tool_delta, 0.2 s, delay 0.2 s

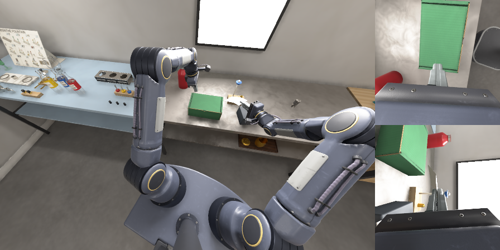R 324 554 510, -39 22 90, -8 -98 20, 0. L 53 544 614, 22 97 6, -19 10 -98, 0. Base. Head 25 57. Camera 733, 0 84 54, 100 0 0

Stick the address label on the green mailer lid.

R562521591513549471499 L500500500 B500500500
